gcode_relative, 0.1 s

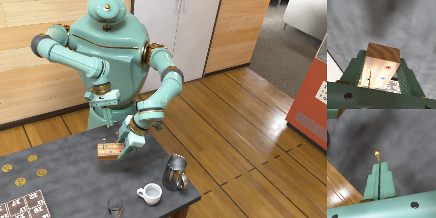R 590 174 131, 28 34 -90, 10 -94 -32, 1. L 716 258 135, 5 -42 -91, 89 43 -15, 49. Camera 1414 468 893, -79 -9 -61, -21 97 12

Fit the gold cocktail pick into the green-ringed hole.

T1 G91 G1 X9.2 Y2.0 Z11.3 A1.8 B-4.2 C3.1 S0.0
T2 G91 G1 X0.0 Y-0.1 Z0.0 A0.0 B0.0 C0.0 S39.7
